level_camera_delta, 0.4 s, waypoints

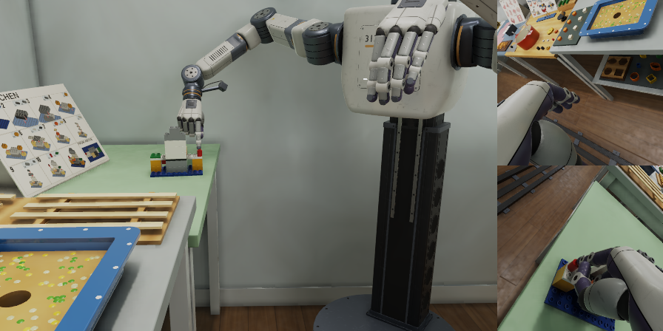R -172 306 1412, 0 100 0, 1 0 -100, 0, tips 33 78 94, 28 107 124, 5 41 64, -10 37 59, -22 38 54. L 206 65 639, 0 100 0, 63 0 77, 96, tips 15 12 123, 21 -106 124, 4 -106 125, -13 -107 122, -28 -104 102. Base. Camera 1150, 0 26 96, 100 1 0

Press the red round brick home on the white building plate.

R500506500500500500501t500500500i501504496m500500500r500500500l501499501 L500500500 B500500500
